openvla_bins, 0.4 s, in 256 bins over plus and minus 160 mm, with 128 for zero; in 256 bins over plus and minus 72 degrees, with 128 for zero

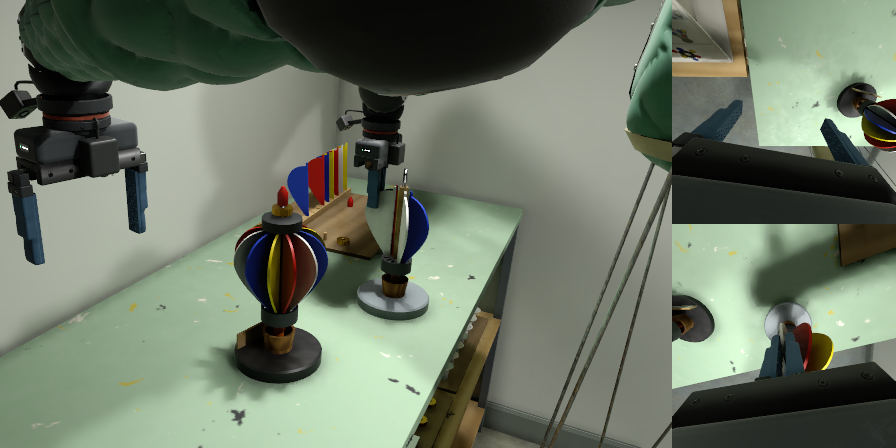R 73 -44 1107, -5 93 35, 46 -29 84, 7. L -269 12 645, -5 93 35, 61 -25 75, 110. Base. Camera 547, 6 -93 -35

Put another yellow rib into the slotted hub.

128 127 128 128 128 128 42 128 128 128 128 128 128 255 128 128 128
